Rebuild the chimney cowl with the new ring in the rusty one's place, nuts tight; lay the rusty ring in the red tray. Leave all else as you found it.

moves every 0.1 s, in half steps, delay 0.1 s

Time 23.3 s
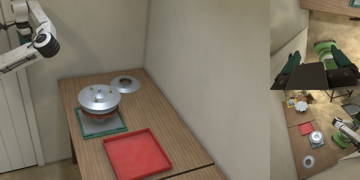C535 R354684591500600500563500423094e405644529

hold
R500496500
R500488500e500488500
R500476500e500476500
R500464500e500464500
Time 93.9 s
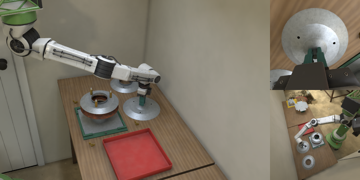C535 R524755569500600500468500405016e472662516

hold
hold
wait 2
R498476501500500500497
R498450501
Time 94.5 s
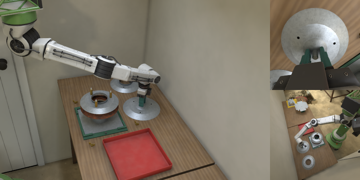C535 R524756569500600500468500405030e472662516

R498422499
R493406496
R484396490
R475398487
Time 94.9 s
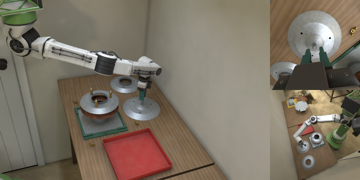C535 R524741569500600500468500405027e474652510

R461404481
R448412474
R436424467
R424438463
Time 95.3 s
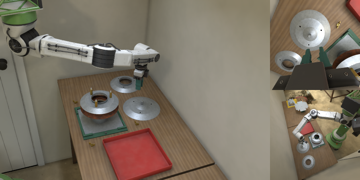C535 R516720564500600500468500405027e473637498

R416454457
R410468452
R406482451
R406494451
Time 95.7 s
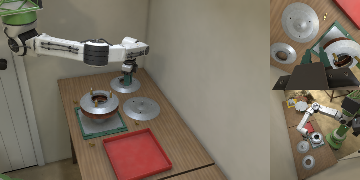C535 R499709555501600500468500405027e467627483

R415510455
R428524463
R456540478
R481550491
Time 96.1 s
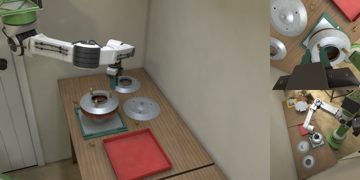C535 R482710546500600500468500405027e460624471

R496552499
R498544499
R500526500
hold
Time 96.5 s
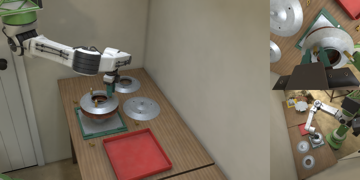C535 R478721544500600500468500405027e460630471

hold
R498498501500500500482
hold
hold
hold
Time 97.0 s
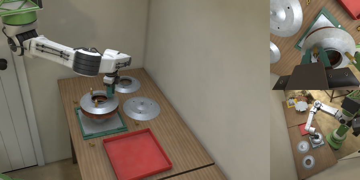C535 R478722544500600500468500405026e461631471

hold
hold
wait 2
R500478500
R500456500
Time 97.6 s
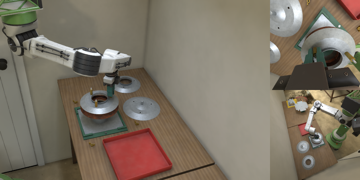C535 R478722544500600500468500405013e461631471

R500444500
R504442499
R515444495
R533450490
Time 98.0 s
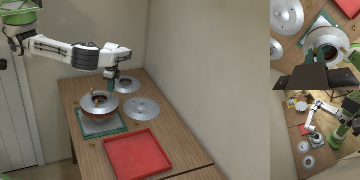C535 R478712544500600500468500405013e459624470

R563468479
R591484468
R604500464
R604512464
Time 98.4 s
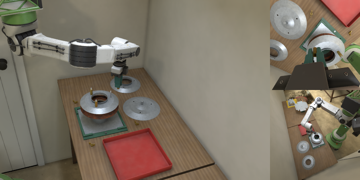C535 R491704540499600500468500405013e458621469

R603528467
R598542466
R587560471
R574578475
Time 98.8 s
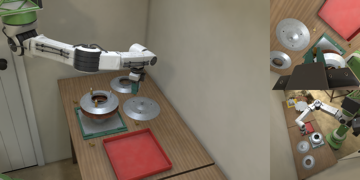C535 R513710533499600500468500405013e462629473

R557594481
R543602485
R530608489
R519610494
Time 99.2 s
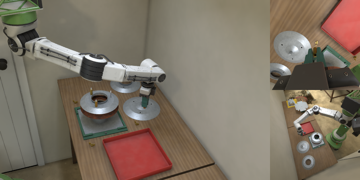C535 R525725529499600500468500405013e466643480

R508600498
R502588499
R498572501
R498560501
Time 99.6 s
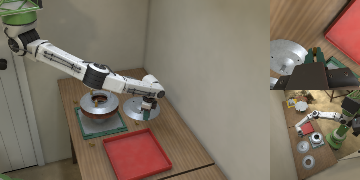C535 R529749528499600500468500405013e466657487

R500538500
R500520500499500498514
R500506500
hold
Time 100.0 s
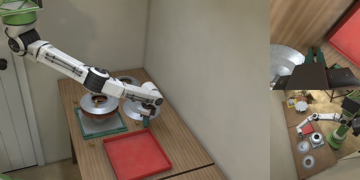C535 R529759528500600500468500405013e466663490

hold
hold
hold
hold
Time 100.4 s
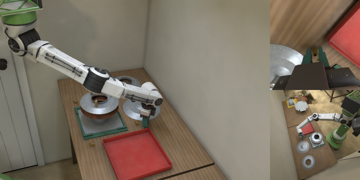C535 R529759528500600500468500405027e466663490

hold
R498476501
R498452501
R499426498
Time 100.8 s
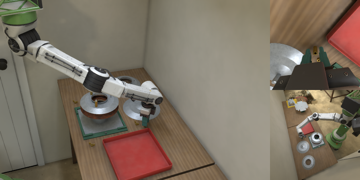C535 R529757528500600500468500405027e466662489

R496410501
R490400503
R483398505
R471400509
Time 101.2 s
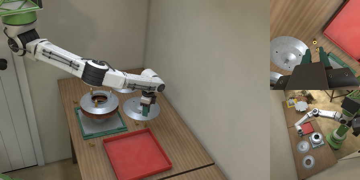C535 R527737528501600500468500405027e466649482

R457404511
R442414516
R429426520
R417444523
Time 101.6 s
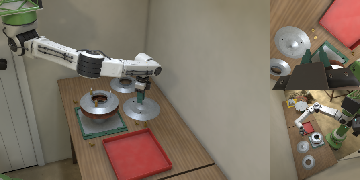C535 R519719530501600500468500405027e463635475

R410458526
R402472528
R398484529
R398494529
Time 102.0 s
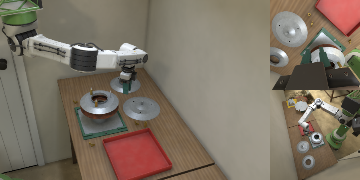C535 R497709536501600499468500405027e459625469

R398500529
R398500529
R398500529
R396500530
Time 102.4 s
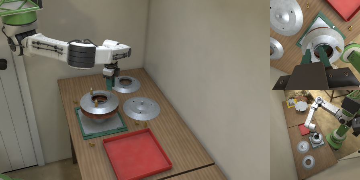C535 R478708541501600500468500405027e457621467

R400502528
R410512526e517512522
R425524521
R454540512
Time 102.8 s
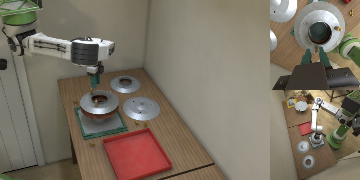C535 R455710548501600500468500405027e459620471

R481550506501498502500
R494550502
R498542501
R500524500
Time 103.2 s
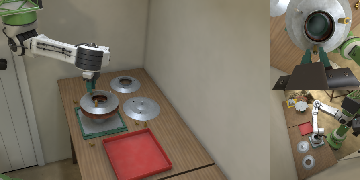C535 R451720549500600500469500405027e462627474

hold
hold
R500498500500500500482
hold
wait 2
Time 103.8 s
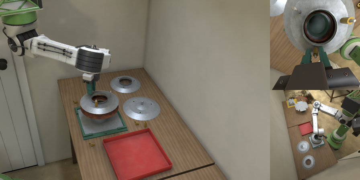C535 R451722549500600500469500405027e463630475

hold
hold
hold
hold
R500478500
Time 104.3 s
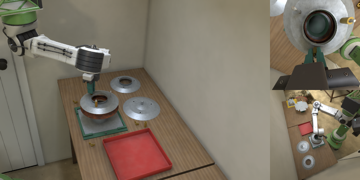C535 R451722549500600500469500405013e463630475

R500456500
R500444500
R501442502
R493444512
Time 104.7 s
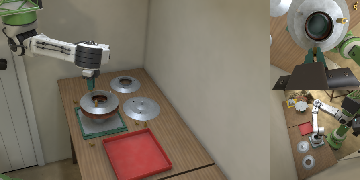C535 R451716549500600500468500405013e462624474

R483452528
R465468557
R449486580
R444512590
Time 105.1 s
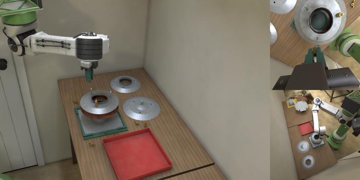C535 R447705555500600500468500405013e464618480

R447536585
R455562572
R463584557
R475598541
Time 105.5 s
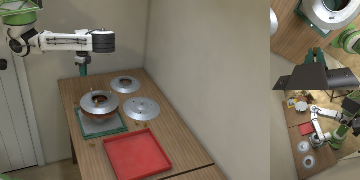C535 R436712573500600499468499405013e474625505

R482604529
R488608516e500586534
R493608511
R497596505
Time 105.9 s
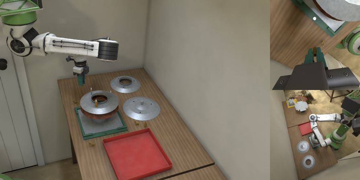C535 R431735580500600500469500405013e475643518

R498582501
R499568498
R500556500
R500536500
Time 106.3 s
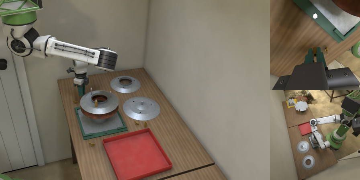C535 R431753580500600500469500405013e474656521

R500520500500500500514
hold
hold
hold
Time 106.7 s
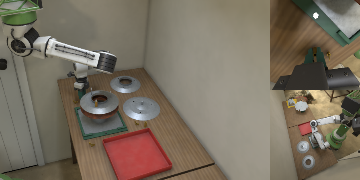C535 R431759580500600500468500405013e473659522

hold
hold
hold
hold
R500478500
